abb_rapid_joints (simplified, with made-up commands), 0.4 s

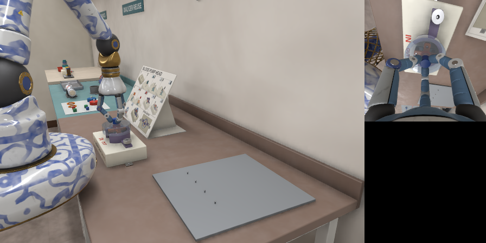R joints -60 22 -23 124 14 37 48, 341 240 124, 0 0 -100, 94 -35 0, 18, tips 0 -16 145, 15 8 145, -15 8 145. Torso joints 573. Base. Camera 135 -679 411, 43 85 -31, 89 -46 -2
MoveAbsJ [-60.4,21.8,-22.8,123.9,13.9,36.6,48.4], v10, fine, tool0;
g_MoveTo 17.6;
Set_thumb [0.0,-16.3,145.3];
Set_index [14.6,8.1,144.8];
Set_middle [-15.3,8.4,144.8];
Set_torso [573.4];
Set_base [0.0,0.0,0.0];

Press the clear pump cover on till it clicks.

MoveAbsJ [-60.6,21.4,-23.0,123.9,13.4,36.9,48.8], v10, fine, tool0;
g_MoveTo 3.6;
Set_thumb [0.0,-13.5,144.5];
Set_index [10.8,5.1,143.7];
Set_middle [-10.9,6.4,143.7];
